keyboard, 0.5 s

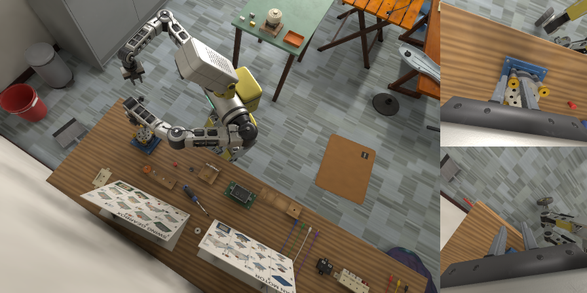R -419 1233 870, 0 100 0, 91 0 41, 30. L -383 1294 638, 0 100 0, 89 0 -46, 28. Base. Camera 1394, 3 93 37, 100 -3 0

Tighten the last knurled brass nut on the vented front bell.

L> f1 q58 x28
